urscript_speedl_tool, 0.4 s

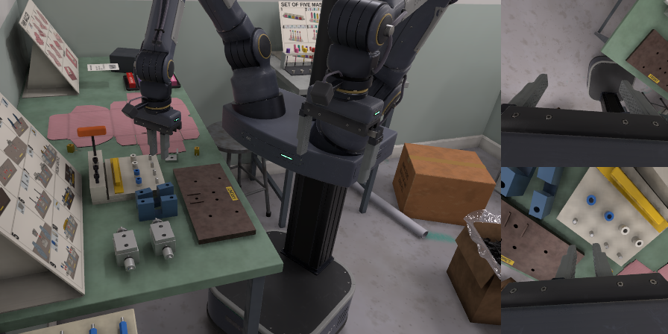R -195 541 928, 0 100 0, -89 0 45, 24. L 162 346 602, 0 100 0, -75 0 66, 110. Base. Camera 633, 4 52 85, 100 -7 0

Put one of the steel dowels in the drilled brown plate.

speedl(in_tool([0.004, 0.030, 0.079, 0.00, 0.00, -0.05]), a=5) # right
rq_move(199) # right
speedl(in_tool([0.001, 0.001, 0.000, 0.00, 0.00, 0.00]), a=5) # left
rq_move(0) # left
set_base([0.000, 0.000, 0.000])
